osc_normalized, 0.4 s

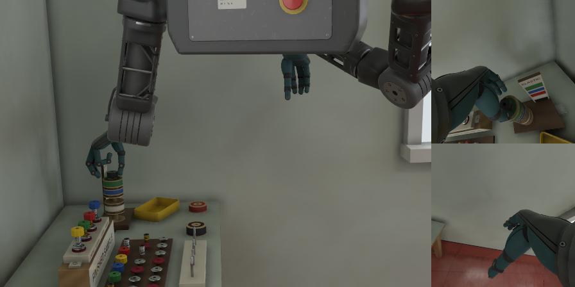R 525 73 367, 0 0 -100, 100 0 0, 96, tips 15 -12 123, 21 106 124, 4 106 125, -13 107 122. L 366 567 157, -1 -1 -100, 56 -83 0, 45, tips 10 -13 124, 24 -73 125, 6 -74 125, -10 -40 66. Base. Camera -1081 -276 591, 92 33 -21, 33 -94 -3

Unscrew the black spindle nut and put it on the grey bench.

[0.000, 0.000, 0.000, 0.000, 0.000, 0.000, -1.00, 0.000, 0.000, 0.000, 0.000, 0.000, 0.000, 0.000, 0.000, 0.000, 0.000, 0.000, 0.000, -0.045, 0.133, -0.003, 0.000, 0.000, 0.000, 0.14, 0.020, -0.025, 0.000, 0.000, 0.000, 0.000, 0.000, 0.000, 0.000, 0.000, 0.000, 0.000, 0.000, 0.000, 0.000]
